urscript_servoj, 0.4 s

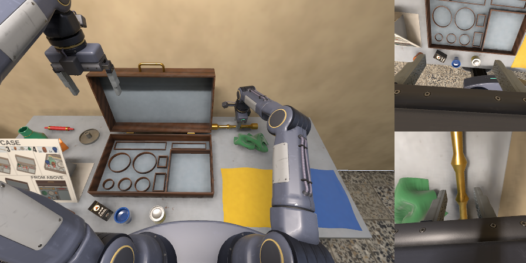R joints 7 77 11 38 -35 61 -81, 696 -221 57, 10 0 -99, 99 2 10, 43. L joints -5 13 3 70 -21 99 5, 448 283 481, 0 0 -100, 0 -100 0, 110. Torso joints 592. Base. Head 0 52. Camera 49 0 800, 62 0 -79, 0 -100 0
servoj([0.1273, 1.3405, 0.1982, 0.6705, -0.6170, 1.0710, -1.4185]) # right
rq_move(155) # right
servoj([-0.0799, 0.2335, 0.0588, 1.2131, -0.3651, 1.7335, 0.0844]) # left
rq_move(0) # left
set_torso([0.592])
set_base([0.000, 0.000, 0.0000])
set_head([-0.0004, 0.9008])

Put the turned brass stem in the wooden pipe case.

servoj([0.1258, 1.3678, 0.1965, 0.6449, -0.6167, 1.0689, -1.4222]) # right
set_base([0.000, 0.000, 0.0001])
